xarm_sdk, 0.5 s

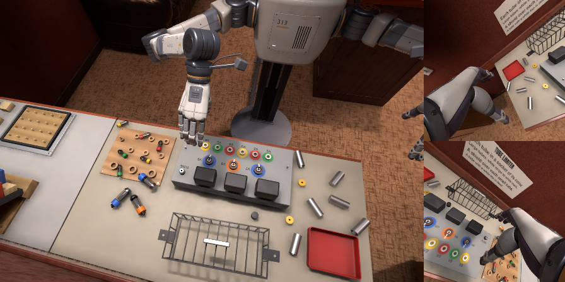R 590 -231 306, 1 0 -100, 100 0 1, 96, tips 15 -12 123, 21 106 124, 4 106 125, -13 107 122, -28 104 102. L 545 297 359, 0 0 -100, -100 0 0, 96, tips 15 12 123, 21 -106 124, 4 -106 125, -13 -107 122, -28 -104 102. Base. Camera 918 -104 854, -45 -14 -88, -22 97 -4
right.set_servo_cartesian([590.0, -230.6, 306.0, 179.7, 0.0, 90.0])
right.set_gripper_position(850)
right.move_thumb(14.9, -12.0, 123.1)
right.move_index(21.1, 105.6, 124.3)
right.move_middle(3.9, 106.3, 125.3)
right.move_ring(-12.6, 106.7, 121.6)
right.move_little(-28.1, 104.3, 102.2)
left.set_servo_cartesian([544.8, 296.7, 359.1, -179.8, 0.0, -89.9])
left.set_gripper_position(850)
left.move_thumb(15.1, 12.0, 123.1)
left.move_index(21.1, -105.7, 124.2)
left.move_middle(4.0, -106.2, 125.3)
left.move_ring(-12.5, -106.9, 121.5)
left.move_little(-28.1, -104.4, 102.2)
base.move(0.0, 0.0, 0.0)

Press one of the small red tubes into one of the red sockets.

right.set_servo_cartesian([595.0, -230.7, 303.0, 180.0, 0.0, 90.0])
left.set_servo_cartesian([550.1, 296.6, 356.4, -180.0, 0.0, -89.9])
base.move(82.2, 0.0, -0.1)
